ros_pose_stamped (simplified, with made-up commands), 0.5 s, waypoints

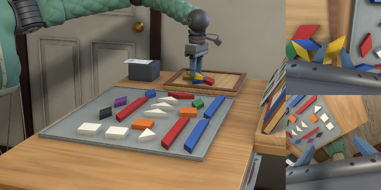R 774 -78 449, 0 0 -100, 0 -100 0, 110. L 750 546 80, 0 -1 -100, 7 -100 1, 39. Camera 1659 -901 508, -60 74 -29, 77 63 0
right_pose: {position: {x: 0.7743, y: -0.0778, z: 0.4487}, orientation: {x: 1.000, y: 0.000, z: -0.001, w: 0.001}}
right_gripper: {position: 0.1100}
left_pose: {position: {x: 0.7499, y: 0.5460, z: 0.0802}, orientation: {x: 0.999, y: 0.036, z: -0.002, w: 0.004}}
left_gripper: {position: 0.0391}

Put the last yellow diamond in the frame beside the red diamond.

right_pose: {position: {x: 0.7742, y: -0.0780, z: 0.4483}, orientation: {x: 1.000, y: 0.000, z: 0.000, w: 0.001}}
left_pose: {position: {x: 0.7809, y: 0.6594, z: 0.0747}, orientation: {x: 0.991, y: 0.136, z: -0.002, w: -0.001}}
left_gripper: {position: 0.0292}
